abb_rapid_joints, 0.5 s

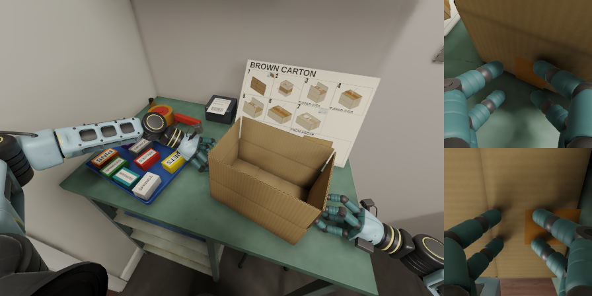R joints -5 52 -16 105 143 -57 81, 416 -142 68, 21 98 0, 0 0 -100, 31, tips 18 -25 131, 19 23 131, -19 23 131, -19 -25 131. L joints 73 68 -89 101 135 -44 17, 495 164 58, 19 -80 -57, -97 -23 0, 29, tips 19 23 131, 19 -23 131, -19 -23 131, -19 23 131. Torso joints 661. Base. Head 18 46. Camera 129 25 513, 66 22 -71, 31 -95 0
T_ROB_R: MoveAbsJ [-4.5,52.5,-15.9,105.1,143.0,-56.7,81.3], vmax, fine, tool0;
T_ROB_R: g_MoveTo 31.1;
T_ROB_R: Set_thumb [18.2,-24.5,130.8];
T_ROB_R: Set_index [18.6,22.8,130.6];
T_ROB_R: Set_middle [-18.6,23.0,131.0];
T_ROB_R: Set_ring [-18.6,-24.7,131.1];
T_ROB_L: MoveAbsJ [72.7,68.3,-89.4,100.7,135.1,-44.1,16.8], vmax, fine, tool0;
T_ROB_L: g_MoveTo 29.5;
T_ROB_L: Set_thumb [18.9,23.1,131.3];
T_ROB_L: Set_index [18.6,-22.6,130.8];
T_ROB_L: Set_middle [-18.6,-22.6,131.0];
T_ROB_L: Set_ring [-18.6,22.5,130.9];
Set_torso [661.1];
Set_base [0.0,0.0,0.0];
Set_head [18.2,45.5];

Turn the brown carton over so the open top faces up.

T_ROB_R: MoveAbsJ [-12.1,55.6,-2.0,110.1,144.2,-60.6,87.7], vmax, fine, tool0;
T_ROB_R: g_MoveTo 21.6;
T_ROB_R: Set_thumb [18.2,-23.1,131.2];
T_ROB_R: Set_index [18.6,22.7,131.2];
T_ROB_R: Set_middle [-18.6,23.2,131.1];
T_ROB_R: Set_ring [-18.6,-23.2,131.3];
T_ROB_L: MoveAbsJ [76.7,72.0,-86.7,99.2,136.5,-52.2,18.0], vmax, fine, tool0;
T_ROB_L: g_MoveTo 35.4;
T_ROB_L: Set_thumb [18.7,25.9,132.1];
T_ROB_L: Set_index [18.6,-22.8,130.9];
T_ROB_L: Set_middle [-18.6,-23.5,131.2];
T_ROB_L: Set_ring [-18.6,22.8,130.9];
Set_torso [662.2];
Set_base [0.1,0.2,0.0];
